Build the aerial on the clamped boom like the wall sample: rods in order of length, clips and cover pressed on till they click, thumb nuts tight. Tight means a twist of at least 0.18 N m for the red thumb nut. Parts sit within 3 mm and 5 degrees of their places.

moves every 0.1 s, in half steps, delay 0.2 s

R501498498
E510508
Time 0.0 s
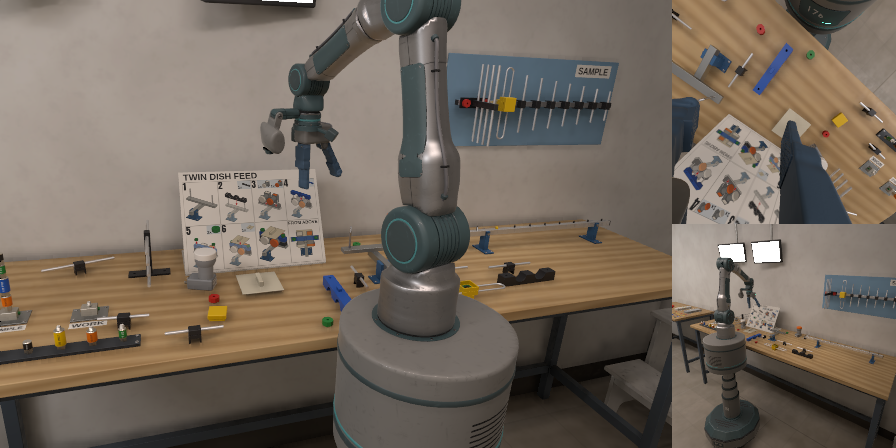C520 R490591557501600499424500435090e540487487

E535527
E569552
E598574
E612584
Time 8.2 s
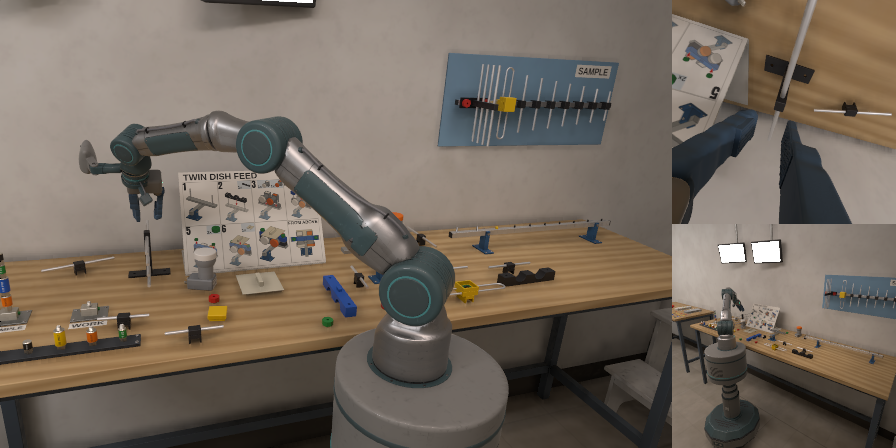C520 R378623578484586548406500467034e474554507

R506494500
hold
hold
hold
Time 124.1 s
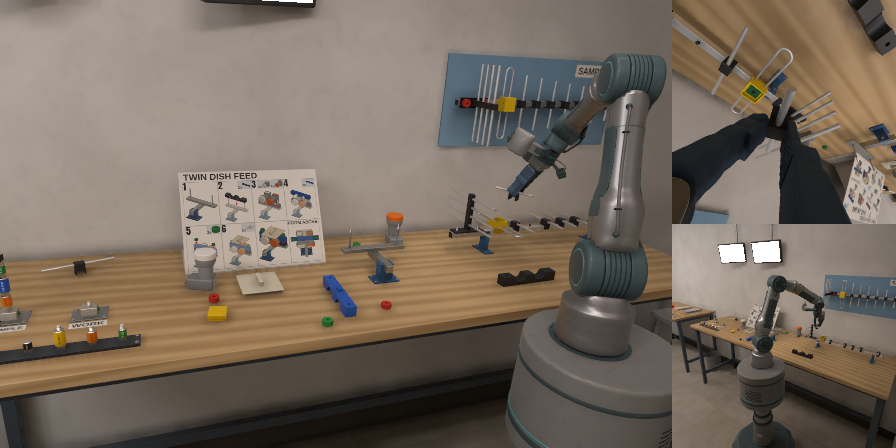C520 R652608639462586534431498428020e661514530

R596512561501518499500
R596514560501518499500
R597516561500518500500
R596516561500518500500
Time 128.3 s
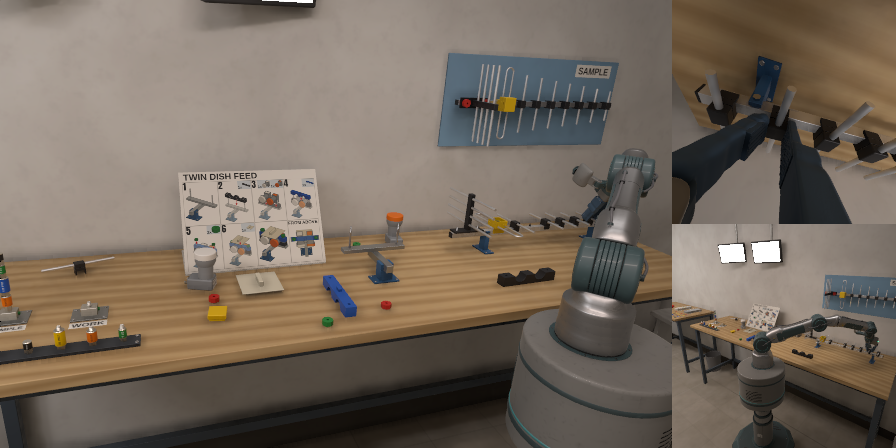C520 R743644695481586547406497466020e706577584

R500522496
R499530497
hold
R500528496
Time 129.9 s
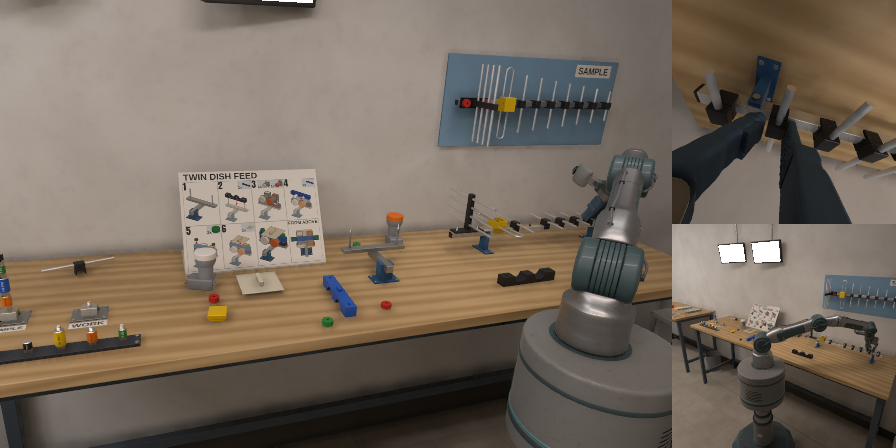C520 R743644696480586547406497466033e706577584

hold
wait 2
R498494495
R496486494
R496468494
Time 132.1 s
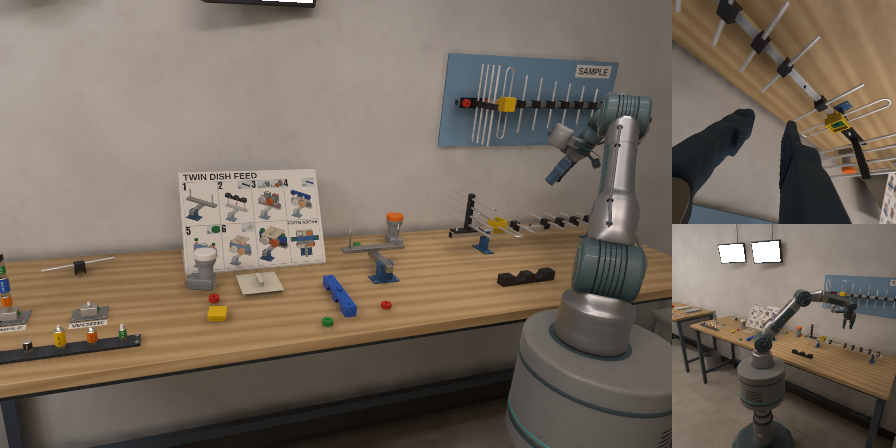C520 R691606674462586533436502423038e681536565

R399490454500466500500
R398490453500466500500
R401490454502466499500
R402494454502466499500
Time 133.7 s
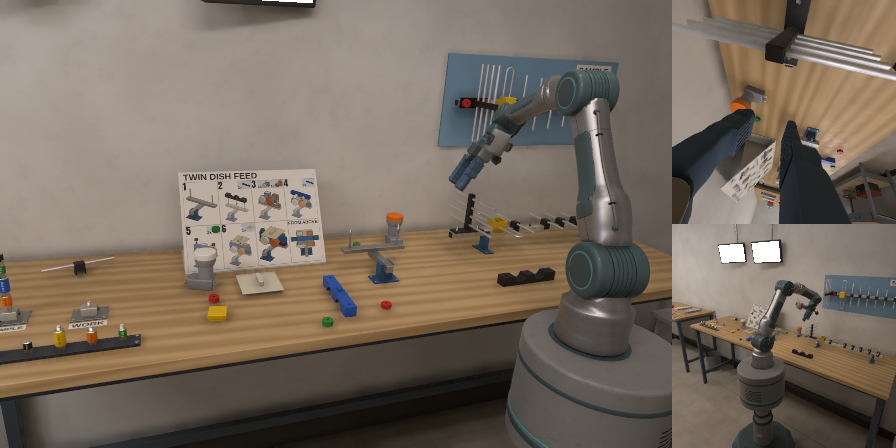C520 R604608638451587494524507403038e649524552

R441530473502490500500
R462526481500492502500
R477522489
R489510494
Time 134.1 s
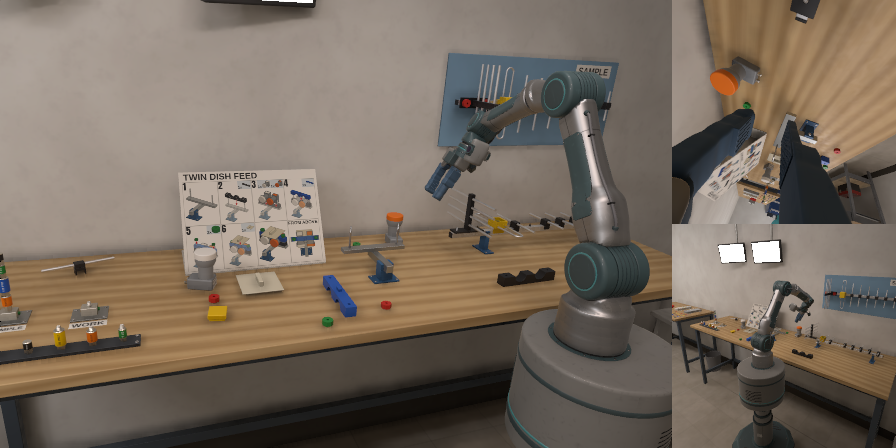C520 R587615631452587489535507407038e642525553

R497500495
hold
R501498496
hold
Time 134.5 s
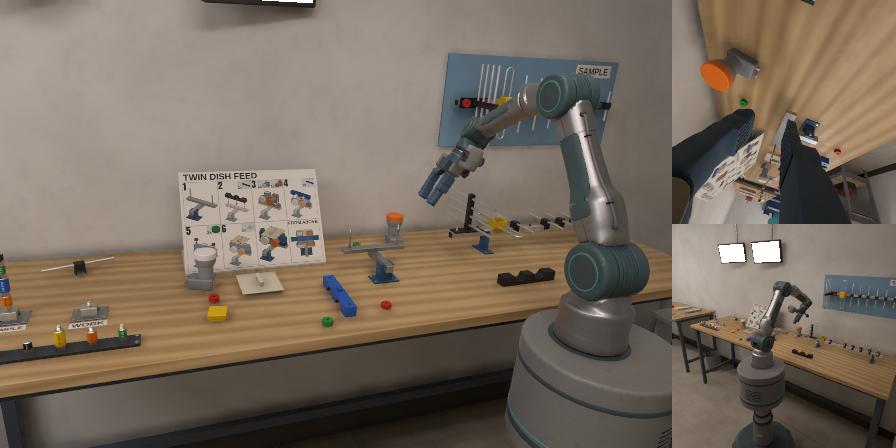C520 R583618630451586487537507407038e641526554

B501503500
B503507500
B505513500
B506518500
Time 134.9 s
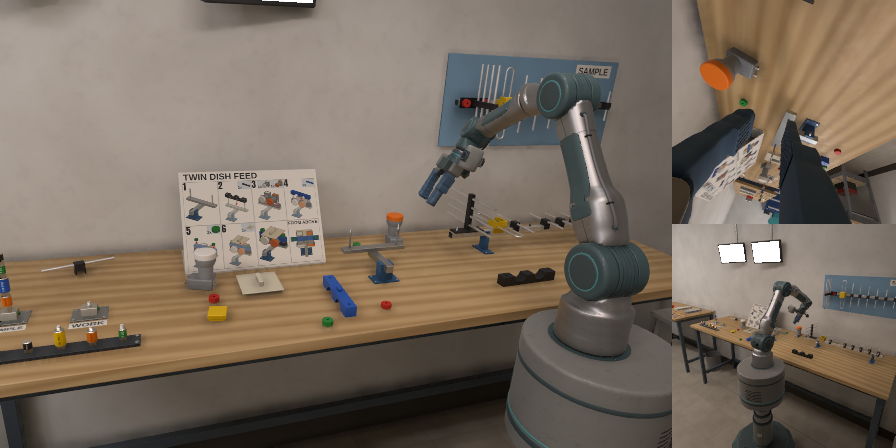C520 R583618630451586487537507407038e640526554

B508523501
B510528501
B512533500
B514538500
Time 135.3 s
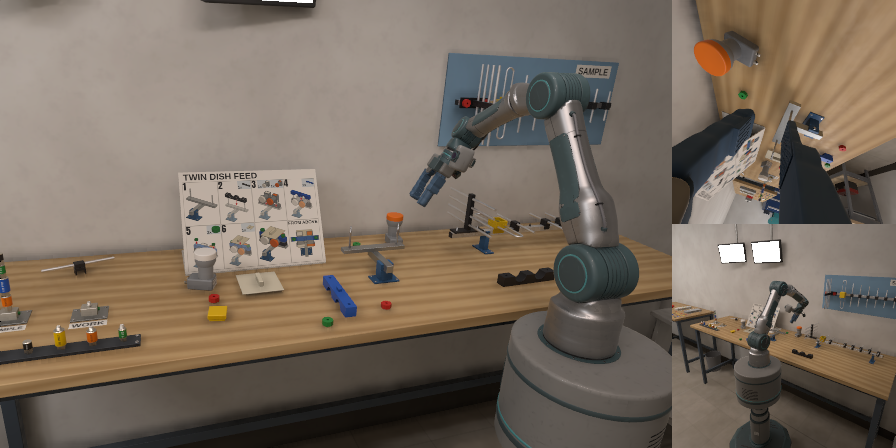C520 R574618626451586487537507407038e633526551

B516542501
B517546501
B518550501
B519554501
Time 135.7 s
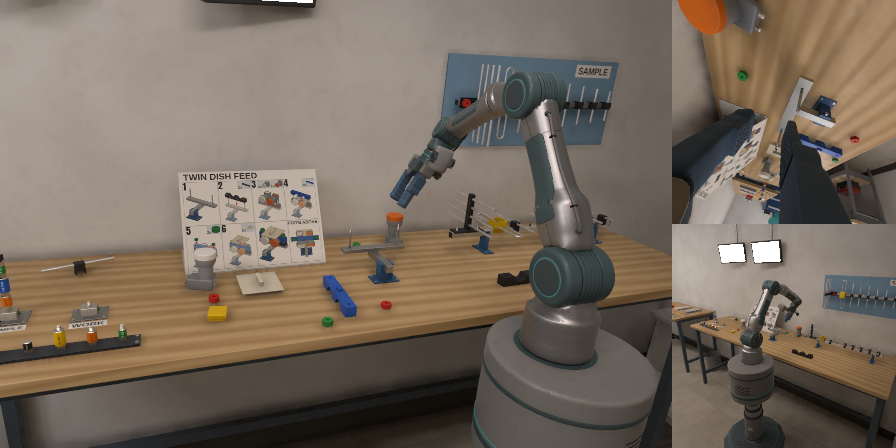C520 R557618619451586487537507407038e617526544

B521557501
B522560501
B523562501
B524565501
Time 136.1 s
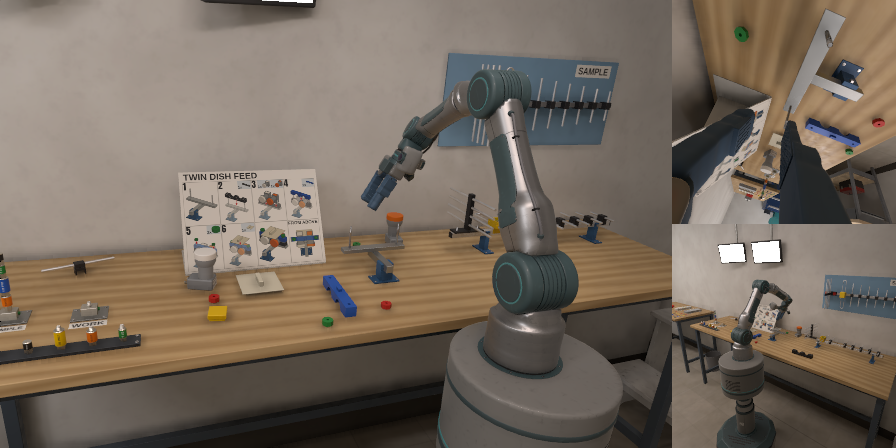C520 R533618609451586487537507407038e594526535

B524566501
B525568501
B525569501
B525569501
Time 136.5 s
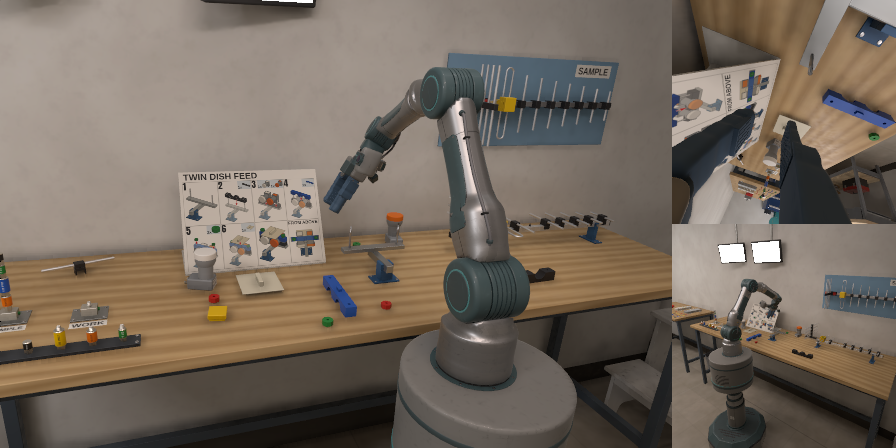C520 R505618598451586487537507408038e566526524

B525569502
B525570502
B525569501
B525567501
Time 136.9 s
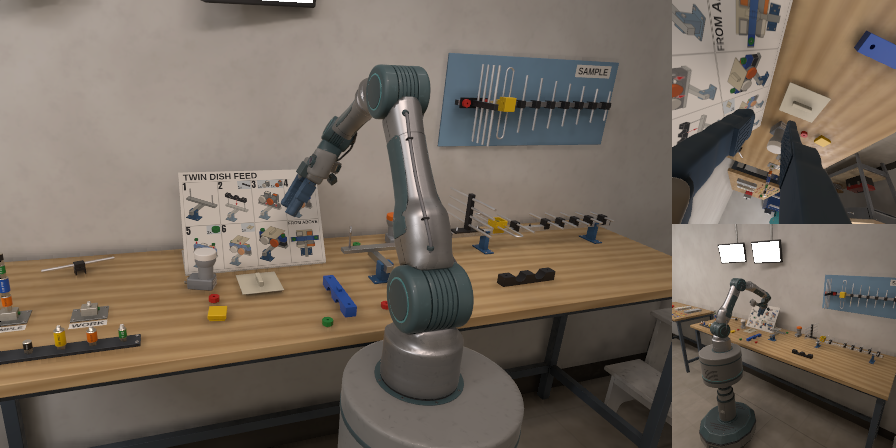C520 R474618585451586487538507408038e536526511

B525566501
B524565501
B522562501
B521559501
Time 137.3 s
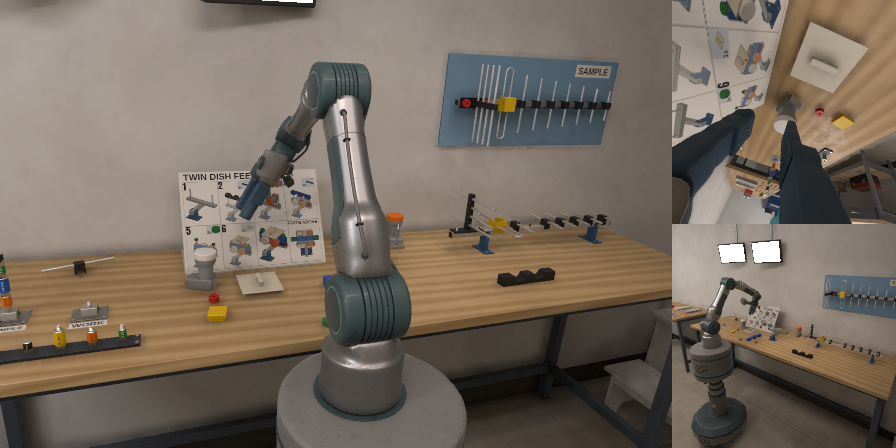C520 R445618573451586487538507408038e507526499

B521556501
B520553501
R500498498500498500500 B518550501
B516546501
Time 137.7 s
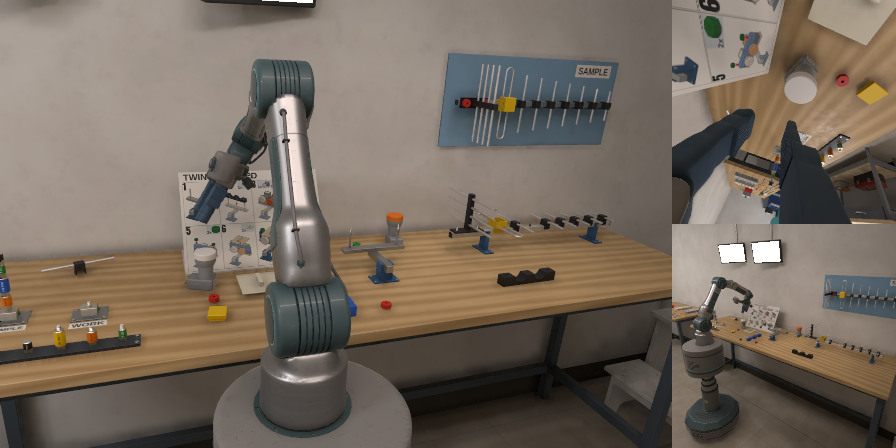C520 R419618562452586487538507408038e481526488

B515542501
B514537500
B512532500
B510527500
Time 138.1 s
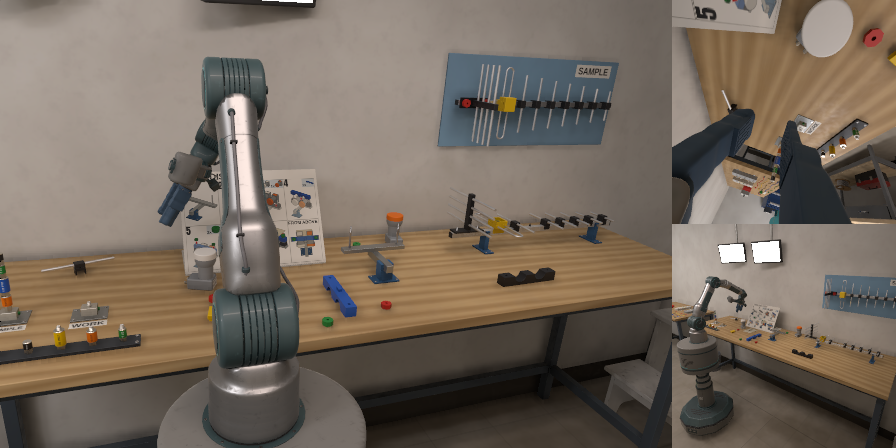C520 R400618553452586486539507408038e461526479

B508523501
B507518501
B505512500
B502507500
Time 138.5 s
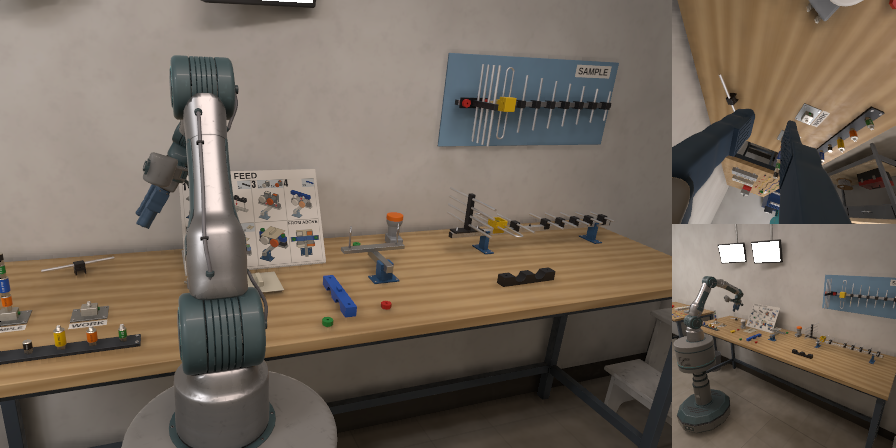C520 R389618548452586486540507408038e449526474

hold
hold
hold
hold
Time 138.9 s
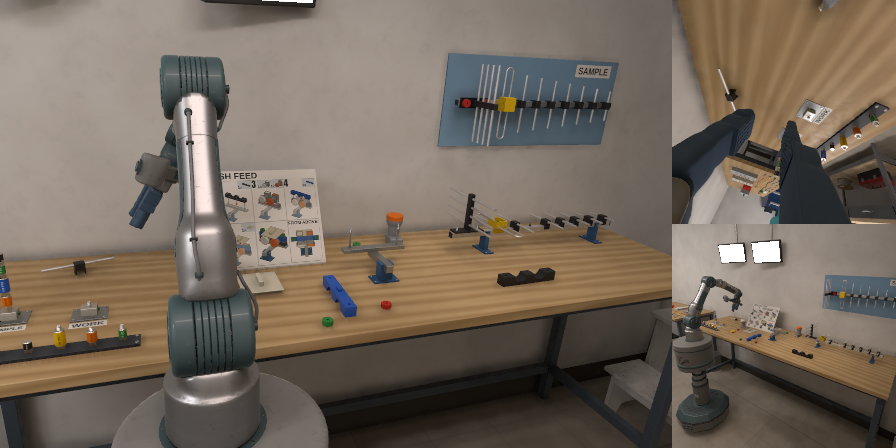C520 R386618547452586486540507408038e445526473

hold
hold
R483498503
R463502511500498500500
R443510517500494500500
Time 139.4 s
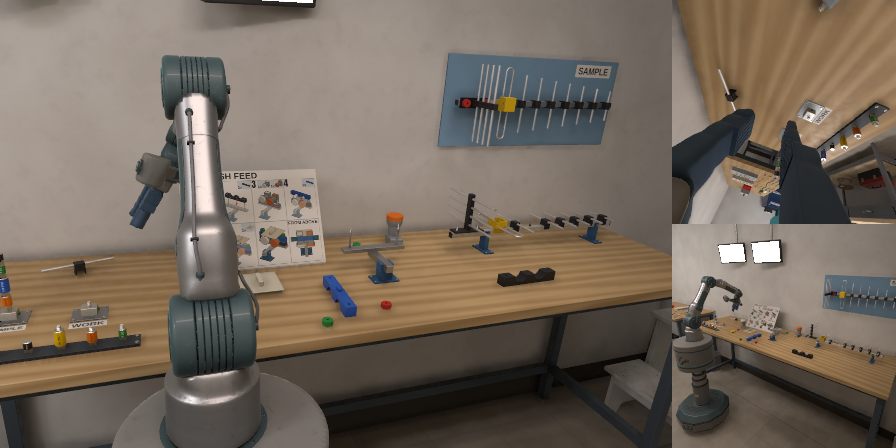C520 R386618547452586486540507408038e445526473

R430516522502492500500
R422522525502492500500
R418528525502490500500
R417534526501488502500
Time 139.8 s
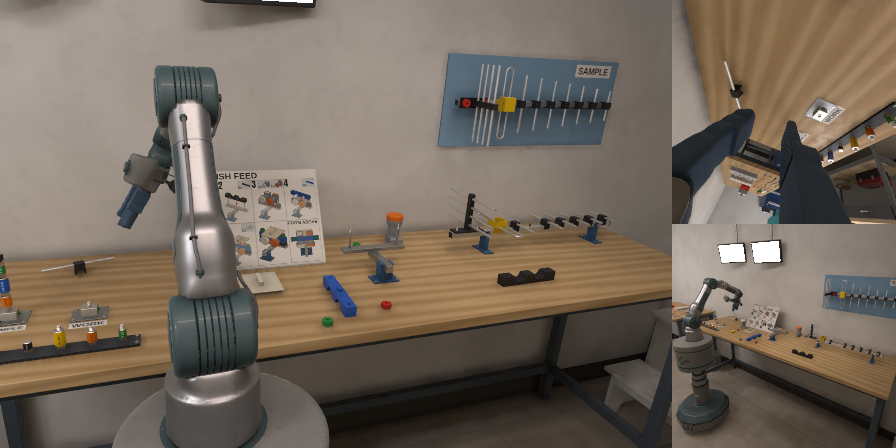C520 R375621551453587484543507410038e439531479

R418538526501488502500
R421542526501488503500
R422544524501488503500
R423548525501488503500
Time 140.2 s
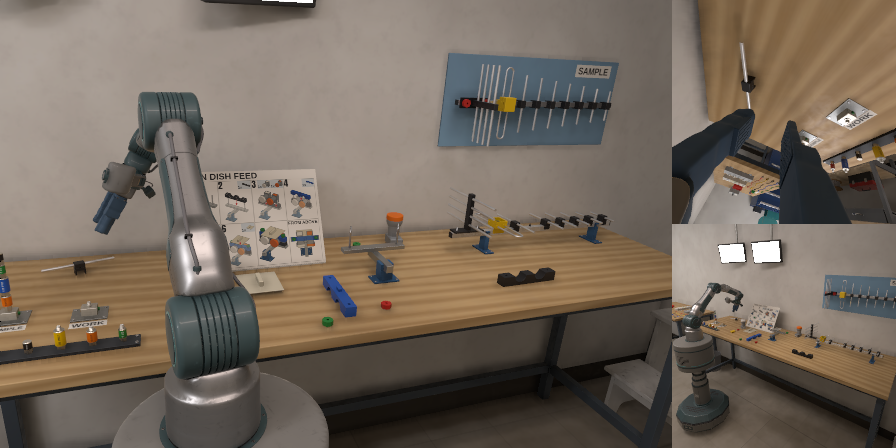C520 R357628558454587480551507414038e428544489

R427550523503490503500
R440548520504492502500
R455538514
R470530509501498503500
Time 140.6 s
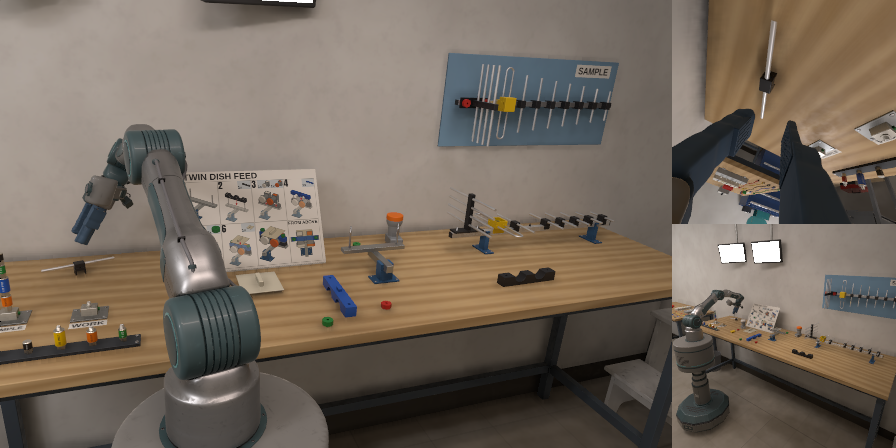C520 R340639564456586476558508419038e416564499

R481522505501498503500
R491512500
hold
hold
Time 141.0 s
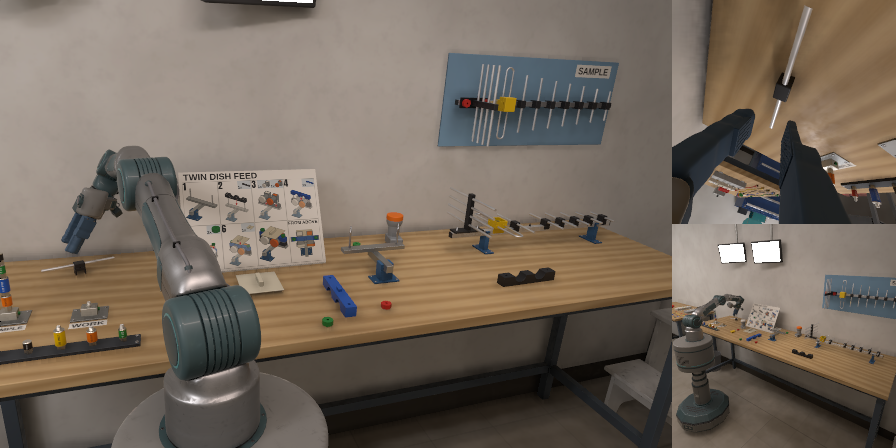C520 R333647567456586475561509421038e411578503

hold
hold
hold
hold
R503496497
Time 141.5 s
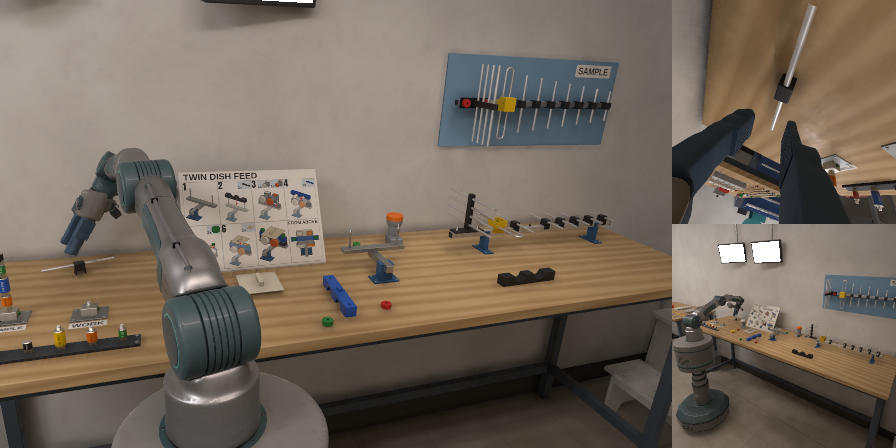C520 R332648567456586476561509421038e411578503

hold
hold
hold
R515516506
R527532514500502500500
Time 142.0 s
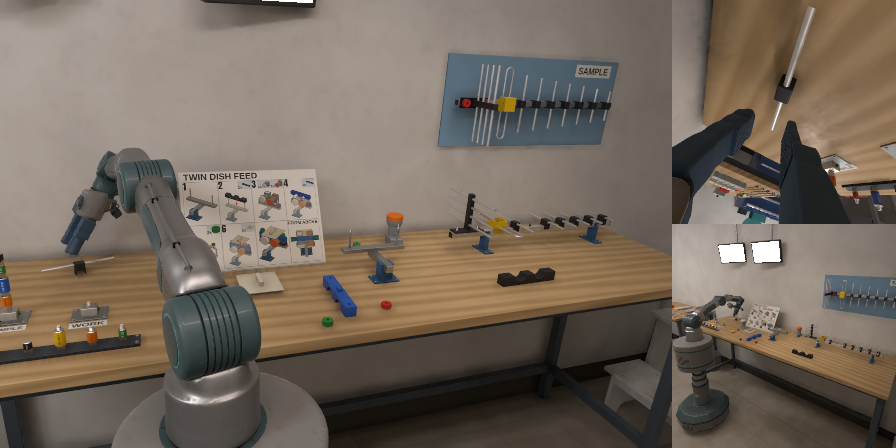C520 R332647567456586476561509421038e411578503

R521540511
R507536503
R498532499
R498524499
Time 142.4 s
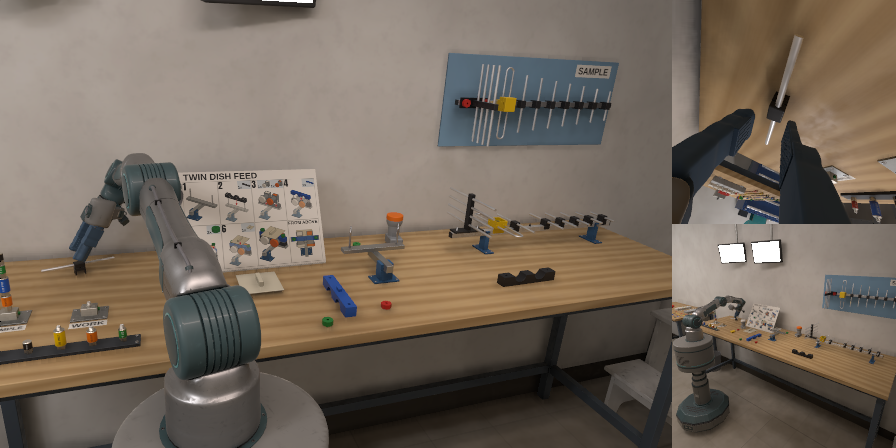C520 R336654570455586476560509421038e413580504

R498516499
R498508499
R498502499
hold
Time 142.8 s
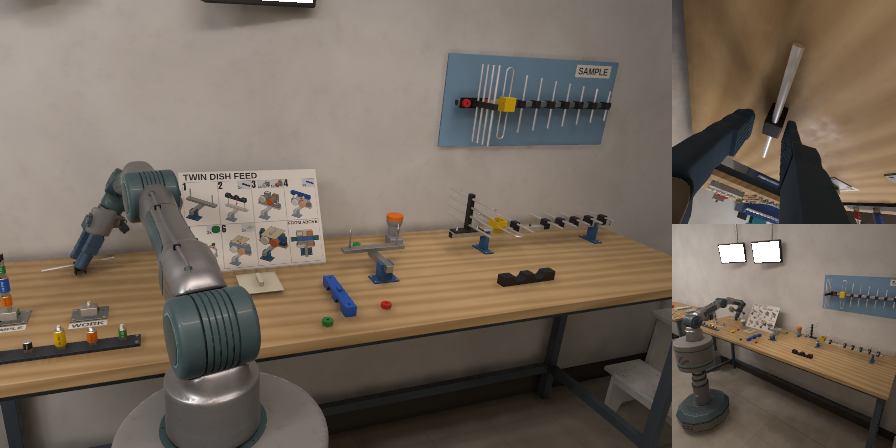C520 R335660571455586476560509421038e412584506

hold
R502496496500500500478
hold
hold
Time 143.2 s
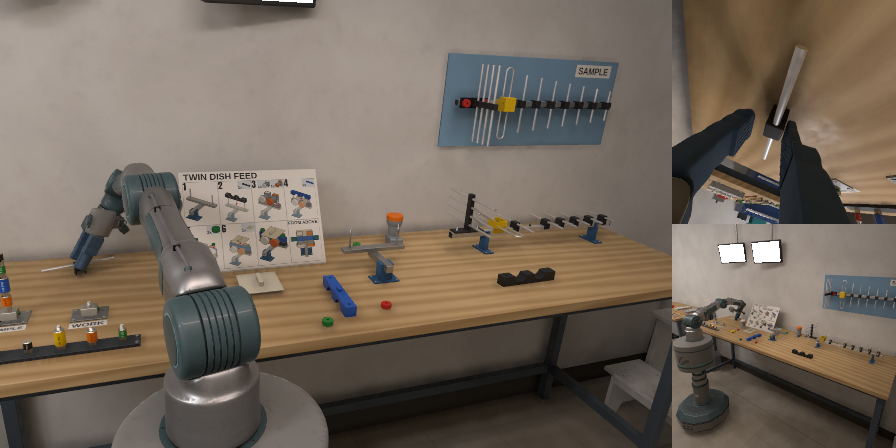C520 R335660571455586476560509421038e412586506

hold
hold
hold
R502498494500500500493
